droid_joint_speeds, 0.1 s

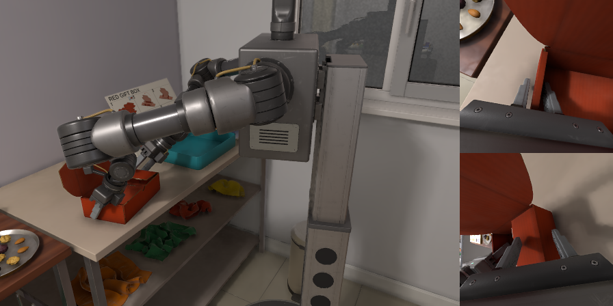R joints 75 32 -112 110 -13 -46 -28, 555 -81 71, 62 41 -67, -8 -82 -57, 62. L joints 77 20 -107 94 -58 -45 -29, 589 136 26, 53 1 -85, -10 -99 -7, 26. Torso joints 822. Base. Camera -33 982 649, 20 -89 -40, -98 -22 -1

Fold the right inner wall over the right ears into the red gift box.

[0.16, -0.68, 0.13, -0.43, -1.74, -0.20, 0.98, 0.57, 0.00, 0.01, -0.01, -0.01, 0.04, 0.02, -0.03, 0.76, 0.000, 0.000, 0.000, 0.00]
